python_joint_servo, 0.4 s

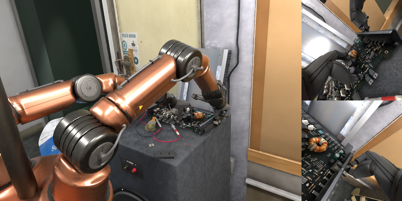R joints 23 54 -2 72 -38 10 35, 635 -397 29, 7 15 -99, 89 -46 -1, 0, tips 13 35 104, 14 45 105, 5 38 53, -8 36 47. L joints -30 92 -1 36 -29 16 12, 637 -256 27, 16 -11 -98, -79 58 -20, 40, tips 13 -14 104, 20 -65 105, 5 -67 105, -8 -36 47. Torso joints 10. Camera -396 -509 579, 85 34 -39, 33 -94 -10
right.servo_j([0.405, 0.946, -0.043, 1.264, -0.668, 0.173, 0.616])
right.gripper.move(0.000)
right.move_thumb(0.013, 0.035, 0.104)
right.move_index(0.014, 0.045, 0.105)
right.move_middle(0.005, 0.038, 0.053)
right.move_ring(-0.008, 0.036, 0.047)
left.servo_j([-0.526, 1.600, -0.021, 0.632, -0.499, 0.274, 0.213])
left.gripper.move(0.040)
left.move_thumb(0.013, -0.014, 0.104)
left.move_index(0.020, -0.065, 0.105)
left.move_middle(0.005, -0.067, 0.105)
left.move_ring(-0.008, -0.036, 0.047)
torso.move(0.010)

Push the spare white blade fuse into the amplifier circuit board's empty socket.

right.servo_j([0.403, 0.987, -0.054, 1.253, -0.667, 0.173, 0.620])
right.move_thumb(0.016, 0.059, 0.091)
right.move_index(0.019, 0.019, 0.091)
right.move_ring(-0.008, 0.035, 0.047)
left.servo_j([-0.521, 1.618, -0.011, 0.603, -0.497, 0.288, 0.203])
left.gripper.move(0.025)
left.move_thumb(0.016, -0.039, 0.097)
left.move_index(0.018, -0.052, 0.102)
left.move_middle(0.005, -0.052, 0.101)
